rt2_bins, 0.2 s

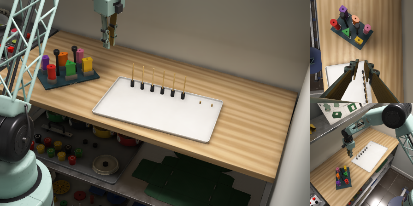R 869 110 1069, 7 5 -100, 98 -18 7, 24. Base. Camera -691 -731 1987, 76 29 -57, 40 -91 7

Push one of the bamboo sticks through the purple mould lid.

0 131 107 131 133 125 78 221 128 128 128
